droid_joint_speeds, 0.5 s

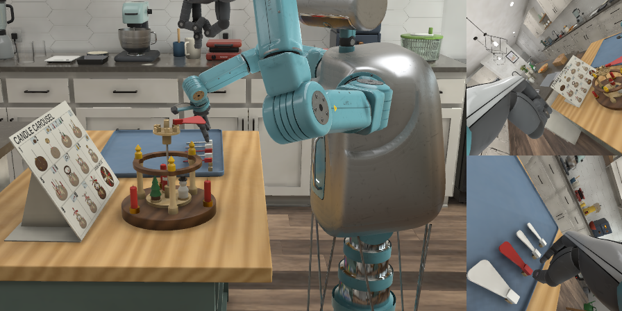R joints 109 61 -124 80 67 -89 104, 468 -559 74, -26 -1 -97, 6 -100 0, 9, tips 15 30 124, 15 65 126, 6 43 74. L joints 104 58 -24 105 92 -109 21, 421 316 502, 23 -11 -97, -87 42 -25, 0, tips 21 -44 80, 17 -47 124, 6 -43 74. Torso joints 267. Base. Camera 327 1444 626, 2 -96 -30, -100 -2 0

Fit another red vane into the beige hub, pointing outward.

[-0.08, -0.02, 0.00, -0.01, -0.03, 0.06, 0.07, 0.87, -0.002, -0.005, 0.000, 0.000, 0.005, -0.002, 0.000, 0.000, 0.000, 0.00, 0.00, 0.00, 0.00, 0.00, 0.00, 0.00, 1.00, 0.000, 0.000, 0.000, 0.000, 0.000, 0.000, 0.000, 0.000, 0.000, 0.000, 0.000, 0.000, 0.000]
